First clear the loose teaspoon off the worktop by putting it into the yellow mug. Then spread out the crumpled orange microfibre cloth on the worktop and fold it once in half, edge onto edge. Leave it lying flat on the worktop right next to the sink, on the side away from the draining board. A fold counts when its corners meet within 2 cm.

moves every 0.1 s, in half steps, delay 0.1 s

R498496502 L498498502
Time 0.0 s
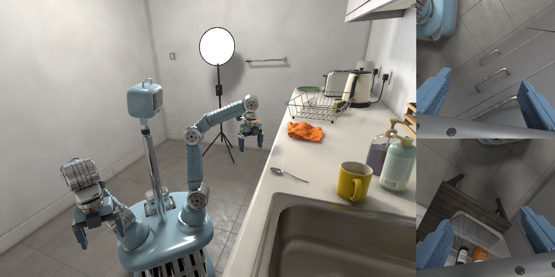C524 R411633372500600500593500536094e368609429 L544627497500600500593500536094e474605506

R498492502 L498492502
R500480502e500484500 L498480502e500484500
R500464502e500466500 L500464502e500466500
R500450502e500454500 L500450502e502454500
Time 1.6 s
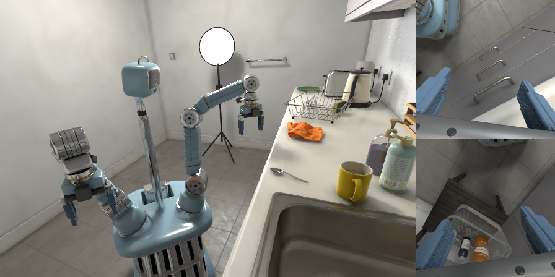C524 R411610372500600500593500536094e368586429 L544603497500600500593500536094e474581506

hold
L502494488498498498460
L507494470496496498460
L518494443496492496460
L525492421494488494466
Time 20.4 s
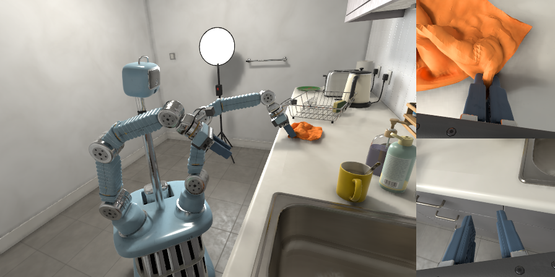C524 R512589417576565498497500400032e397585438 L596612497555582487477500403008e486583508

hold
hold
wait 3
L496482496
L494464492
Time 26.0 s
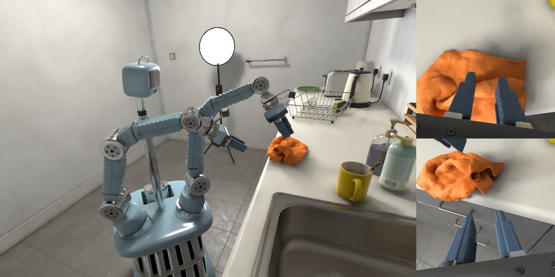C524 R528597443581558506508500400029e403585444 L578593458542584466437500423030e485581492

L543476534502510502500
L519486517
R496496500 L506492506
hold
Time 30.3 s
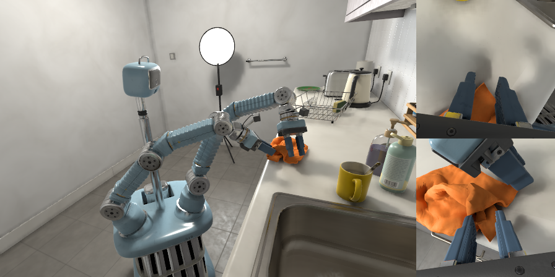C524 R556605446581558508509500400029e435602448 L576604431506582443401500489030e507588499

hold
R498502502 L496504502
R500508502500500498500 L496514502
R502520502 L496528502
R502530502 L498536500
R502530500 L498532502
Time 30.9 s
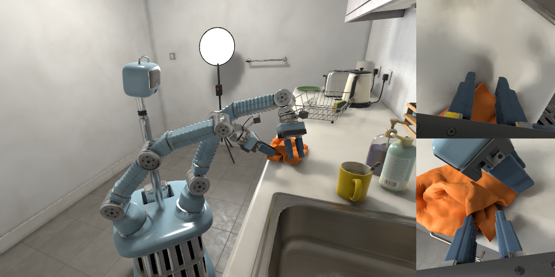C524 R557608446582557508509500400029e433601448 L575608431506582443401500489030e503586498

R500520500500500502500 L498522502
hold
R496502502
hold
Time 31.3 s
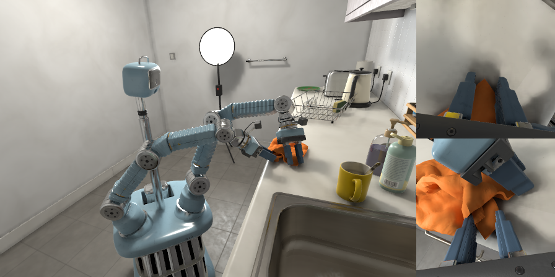C524 R557612446581558508509500400029e433601448 L575613431506582443401500489030e502586498

R496496502500500500495 L498500500500500500495
hold
R498496500500500500495 L498498502500500500495
R498498500500500500495 L498498502500500500495
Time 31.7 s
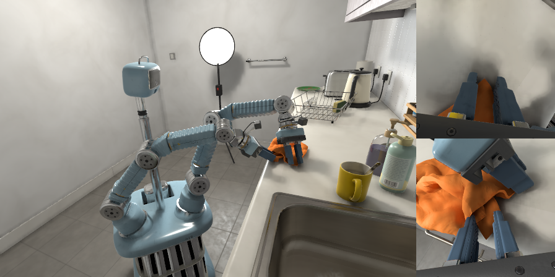C524 R557612447581558508509500400024e433600448 L575613431506582443401500489023e502586498

L498498502500500500495
R498496502500500500495 L496498500500500500495
hold
L498498500500500500497
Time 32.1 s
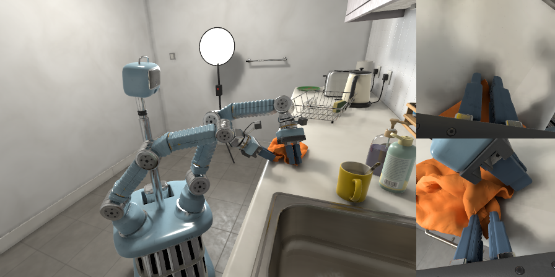C524 R557612446581558508509500400014e433601448 L575613431506582443401500489015e502586498

hold
hold
hold
R498498500500500498495 L498498502500500500496
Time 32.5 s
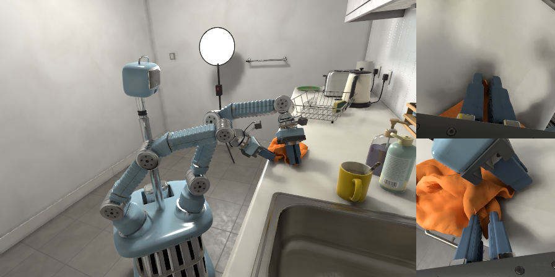C524 R557612447581558508509500400014e433601448 L575613431506582443401500489013e502586498

hold
R496496500500500500497 L498498500500500500497
R498496502
R498496502498500500497
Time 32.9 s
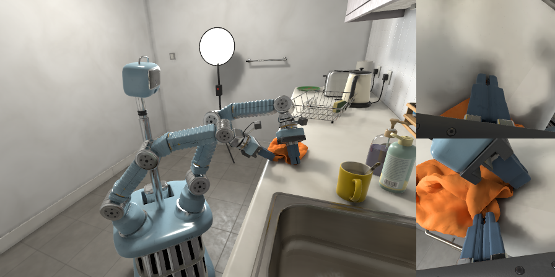C524 R557612446581558508509500400004e433601448 L575613431506582443401500489003e502586498

hold
L496498502500500500497
R498498500500500500505
hold
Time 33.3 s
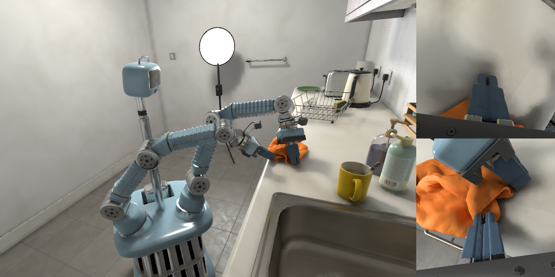C524 R557612446581558507509500400004e433601448 L575613431506582443401499489003e502586498

L498498500500500498505
hold
R496496502
hold
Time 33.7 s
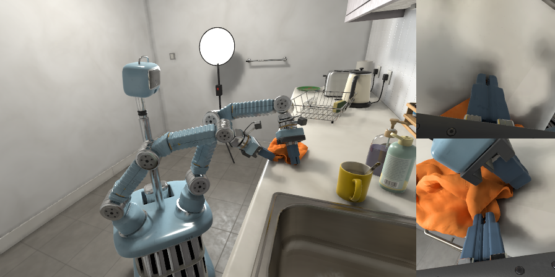C524 R557612446581558507509500400004e433601448 L575613431506582443401500489003e501586498

hold
hold
R496488500 L506488496500498500500
R496476500500502498500 L514476493500494500500
R492456498502502494500 L527454483498490500500
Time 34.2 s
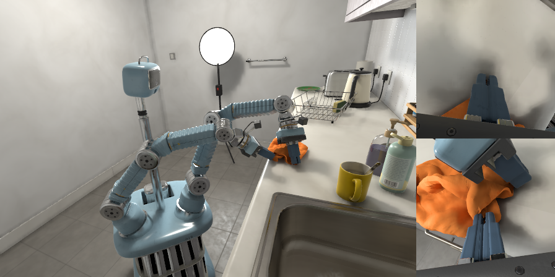C524 R557611446581558507509500400004e433601448 L576612431507582443401500488003e502586498

R488440496502502492500 L535432477496488498500e584542505
R484426489500502490500 L541420474488484496500e586546495
R484426487500504488500 L541420474480482495500e565538483
R481422485501504484500 L535418473474482493500e537522479
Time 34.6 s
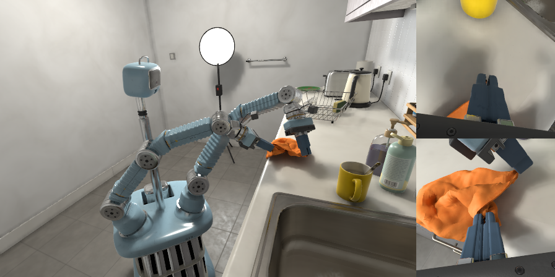C524 R555598444585552506507500400004e432600448 L585598426514578439402500478003e519594497

R479422483501504480500 L533418473470482489500e519510485
R477424481501502480500 L531418475466482487500e506504492
R477424481501502480500 L531418475466482487500
R479420479501502478500 L531418475465482487500
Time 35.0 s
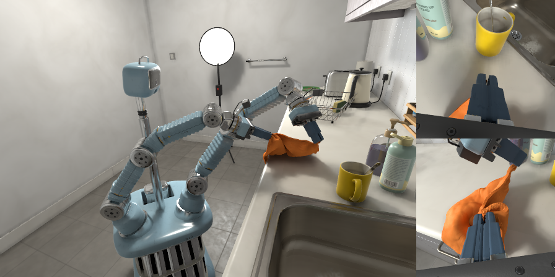C524 R551583441591540505505500400004e427597446 L591582420527563427406501466003e522596494

R481420473501504476500 L525418471465482487500
R481418465501506474500 L519416469467482485500
R484418461501506472500 L515414465467484483500
R486418457501508470500 L511414462467484481500
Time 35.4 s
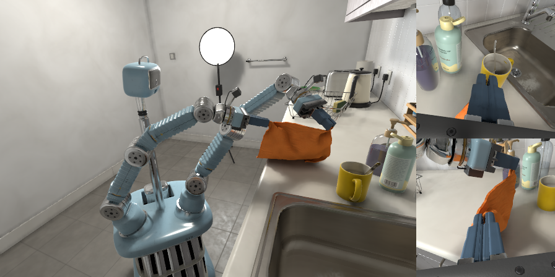C524 R548569435596527502502500400004e424595445 L595569415539544419410501456003e521596493

R488420455499508468500 L509416462467484481500
R486420455499508468500 L507416462469486481500
R486426457499506470500 L505424466473486483500
R489444468501506478500 L505440474478490487500
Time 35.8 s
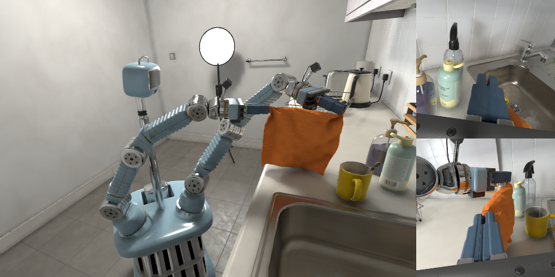C524 R546554426600506497497500400004e422594442 L598553407551521417415501448003e519595491

R491462482501504484500 L501460484484492491500
R492480494 L502478494
R494490498
hold
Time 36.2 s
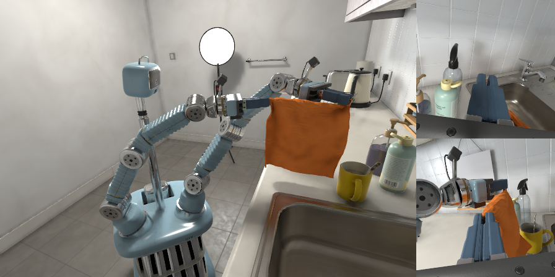C524 R545548422600497495495500400004e422594440 L598546404556511418417500444003e519595488

hold
L498498500
hold
hold
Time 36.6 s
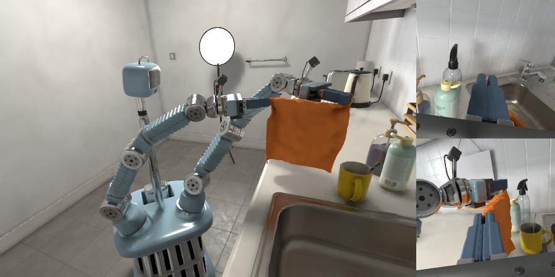C524 R545548422600497495495500400004e422594440 L598546404556511418417500444003e519595488

hold
hold
hold
hold
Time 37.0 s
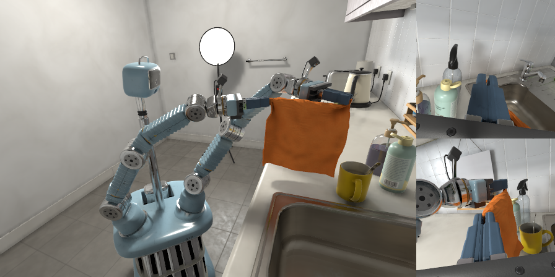C524 R545548422600497495495500400004e422594440 L598546404556511418417500444003e519595488

hold
hold
hold
hold
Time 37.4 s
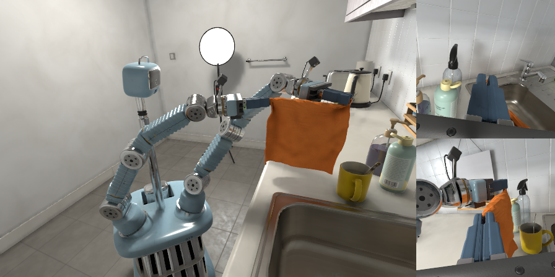C524 R545548422600497495495500400004e422594440 L598546404556511418417500444003e519595488

hold
hold
hold
hold
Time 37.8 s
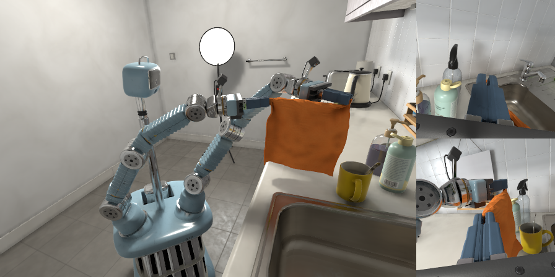C524 R545548422600497495495500400004e422594440 L598546404556511418417500444003e519595488

hold
hold
hold
hold
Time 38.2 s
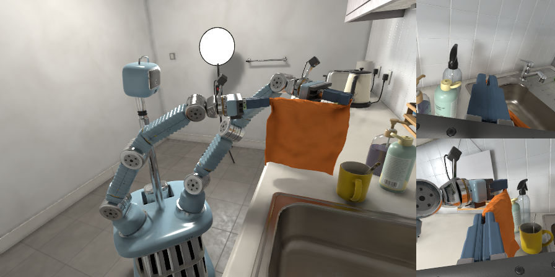C524 R545548422600497495495500400004e422594440 L598546404556511418417500444003e519595488

hold
hold
hold
hold
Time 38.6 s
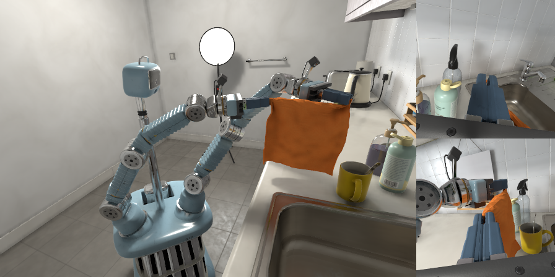C524 R545548422600497495495500400004e422594440 L598546404556511418417500444003e519595488

hold
hold
hold
hold
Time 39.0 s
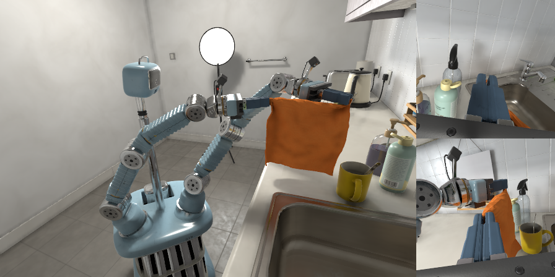C524 R545548422600497495495500400004e422594440 L598546404556511418417500444003e519595488

hold
hold
hold
hold
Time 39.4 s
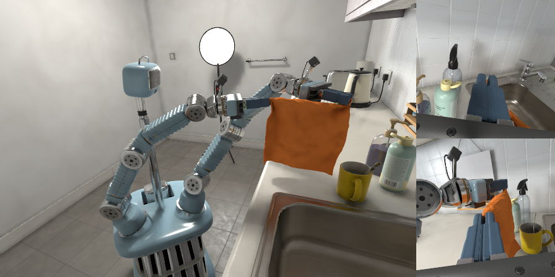C524 R545548422600497495495500400004e422594440 L598546404556511418417500444003e519595488

hold
hold
hold
hold
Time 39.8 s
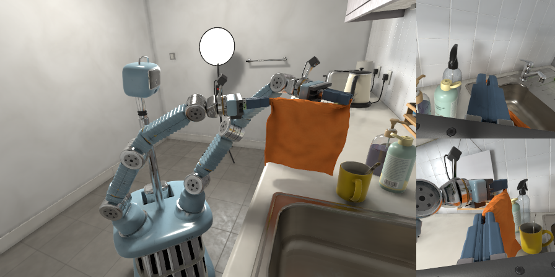C524 R545548422600497495495500400004e422594440 L598546404556511418417500444003e519595488

hold
hold
hold
hold
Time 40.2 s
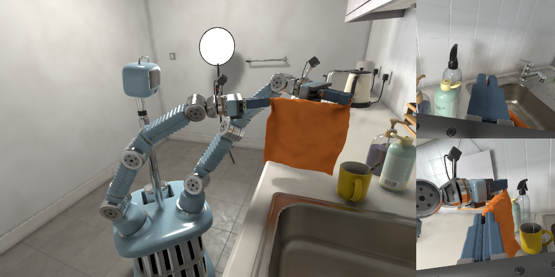C524 R545548422600497495495500400004e422594440 L598546404556511418417500444003e519595488

hold
hold
hold
hold
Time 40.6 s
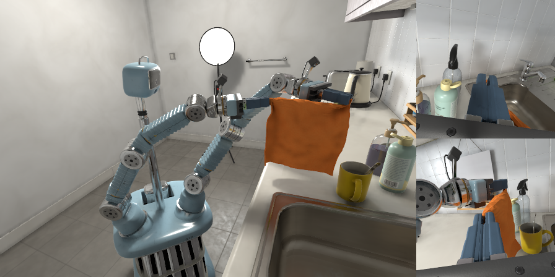C524 R545548422600497495495500400004e422594440 L598546404556511418417500444003e519595488

R498504510500498502500 L504508508504498502500
R503514520500496506500 L509520516508494504500
R510532538500492512500 L519540533518492507500
R518548551499490516500 L524554545526490509500
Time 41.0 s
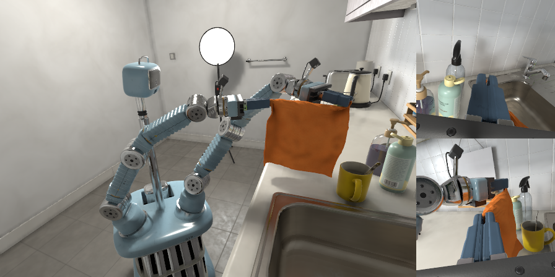C524 R547551425600501497497500400004e423595441 L600550407558516420419501441003e519594489

R522556559499488518500 L528564553532492505500
R524560563499488518500 L530566555536494499500
R521558565499488516500 L530564557538498495500
R521560565499488516500 L530562559540500494500
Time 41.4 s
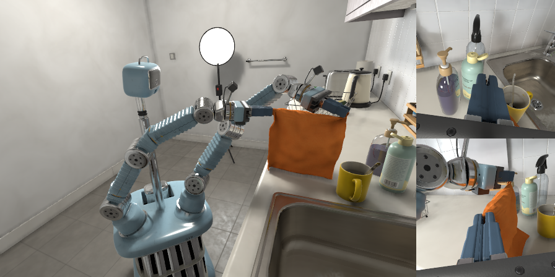C524 R552563436599512504504500400004e425596444 L606563417560534428421513440003e519594492

R521560565499488516500 L530560559540502492500
R521558565499488516500 L528560559540504492500
R521556565499488514500 L528560559540508492500e515510517
R521556567498488512500 L528560561540510490500e515510519
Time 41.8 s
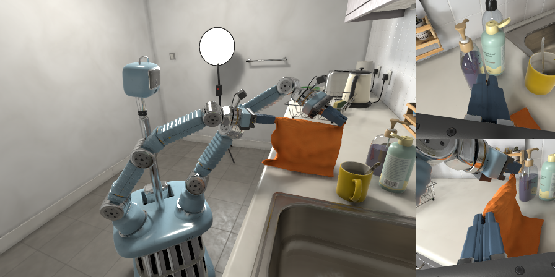C524 R558575448597522512512500401004e430598447 L612575429561549437421533449003e520595495

R519556565498488510500 L528558561538512490500
R519556565498486510500 L528558561538512490500
R519554567500486510500 L528556563536514489500
R523556573500486508500 L529558567536516489500
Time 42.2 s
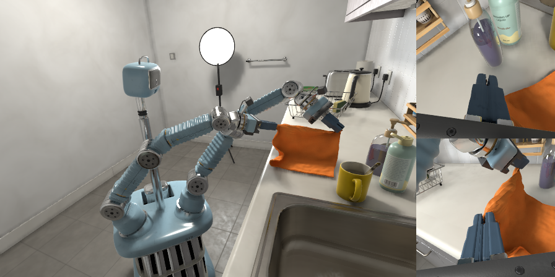C524 R563586460594528519520500402004e434602450 L618586441560560446420550466003e522596498

R525556577500484504500 L531558571536516489500
R525556579500482502500 L533560573534518491500
R521560575500482502500 L529564569532518495500
R517562567498484504500 L526564561528516499500
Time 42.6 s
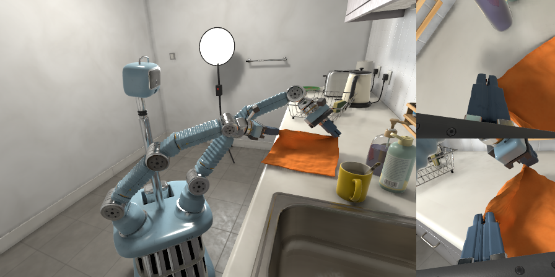C524 R569598474591530528529500404004e440607454 L624598455557568454420559488003e524598502

R508552544498488504500 L516552541520512501500
R503536528498492506500 L509538524514508501500
R495516516 L502518510
hold
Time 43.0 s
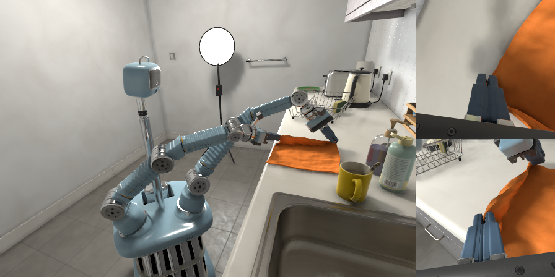C524 R572606480589533532534500406004e443610455 L626607460554573459419559499003e525599504

R492498506 L500498502500500500500
hold
hold
hold
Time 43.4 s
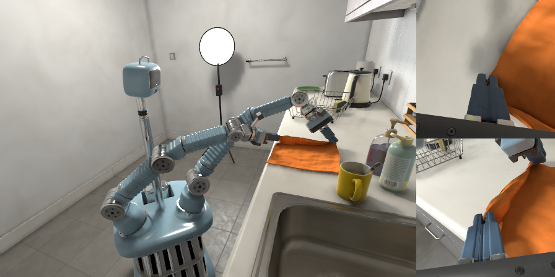C524 R572606480589533532534500406004e443610455 L626607460554574459419558499003e525599503

hold
R496500510500498500490 L502500502500502498490
R497504516500500500500 L502504504
R503510526502502498500 L506508510
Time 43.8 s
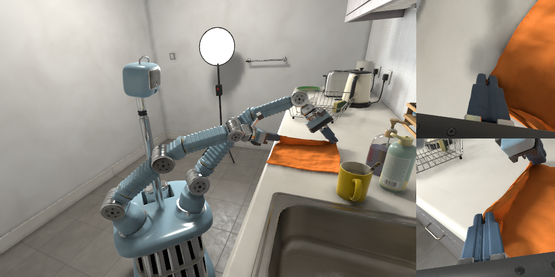C524 R572606481589532532534500406003e443610456 L626607461554574459419559499002e525599504

R505512532502504498500 L505510514
R505510530 L506510512
R501506522500500500521 L502506508500500500521
R498502512500500500500 L500502502
